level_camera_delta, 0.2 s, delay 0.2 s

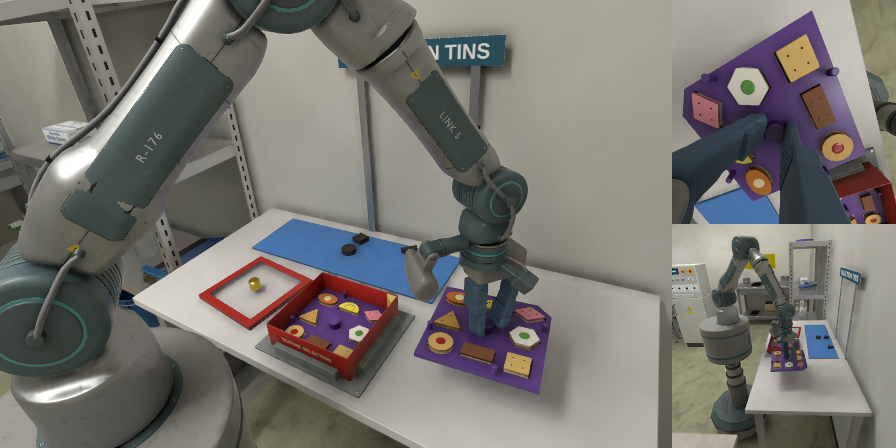R 186 502 521, 1 100 0, -96 1 -27, 23. Base. Camera 611, -5 48 88, 99 11 0

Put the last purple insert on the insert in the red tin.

R413499539500503501495 B500500500
